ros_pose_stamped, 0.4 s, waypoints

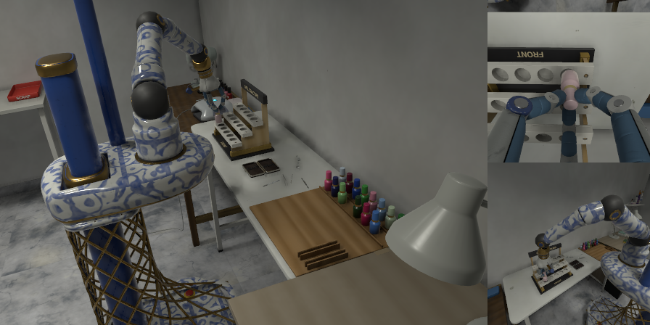R 370 490 149, 18 -2 -98, 49 87 7, 13, tips 0 -12 146, 14 8 146, -12 8 146. Base. Camera -36 -1220 778, 25 85 -46, 94 -32 -9
pose: {position: {x: 0.3696, y: 0.4902, z: 0.1485}, orientation: {x: 0.254, y: 0.963, z: 0.013, w: 0.088}}
gripper: {position: 0.0128}
thumb: {thumb_x: 0.0000, thumb_y: -0.0123, thumb_z: 0.1459}
index: {index_x: 0.0142, index_y: 0.0084, index_z: 0.1458}
middle: {middle_x: -0.0122, middle_y: 0.0075, middle_z: 0.1458}
base: {forward: 0.0000, left: 0.0000, turn_left: 0.000}

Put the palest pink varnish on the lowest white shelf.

pose: {position: {x: 0.3783, y: 0.4931, z: 0.1416}, orientation: {x: 0.257, y: 0.962, z: 0.021, w: 0.092}}
gripper: {position: 0.0000}
thumb: {thumb_x: 0.0000, thumb_y: -0.0003, thumb_z: 0.1398}
index: {index_x: -0.0008, index_y: 0.0001, index_z: 0.1377}
middle: {middle_x: 0.0021, middle_y: -0.0016, middle_z: 0.1370}
